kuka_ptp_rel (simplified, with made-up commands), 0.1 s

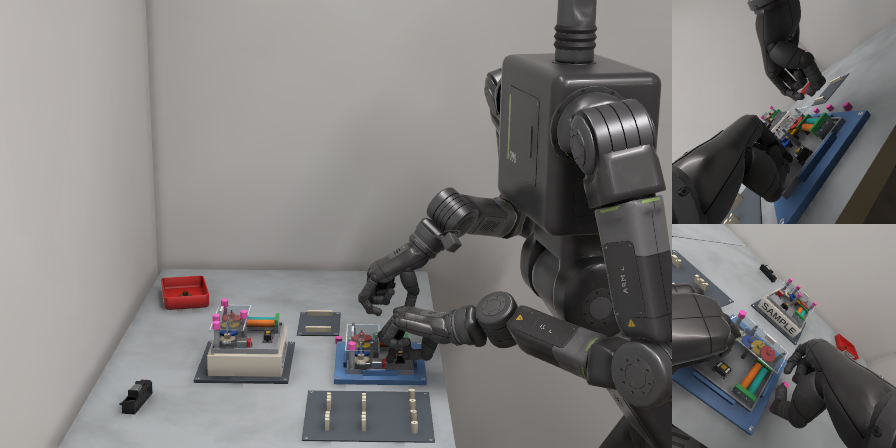R joints -19 33 -34 141 -16 -78 50, 253 -167 63, 7 0 -100, 100 -5 7, 9, tips 18 30 107, 18 64 108, 6 43 74, -10 40 66, -22 39 58. L joints -10 20 -59 113 -54 -34 52, 266 -62 29, 52 -25 -82, -64 53 -56, 0, tips 21 -44 80, 18 -46 124, 6 -44 74, -10 -40 66, -22 -39 59. Torso joints 358. Base. Camera 614 1689 762, -14 -95 -27, -99 14 0

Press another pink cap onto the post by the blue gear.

R: PTP_REL {A1 -2.10, A2 1.02, A3 0.69, A4 -1.80, A5 -1.21, A6 3.25, A7 1.78}
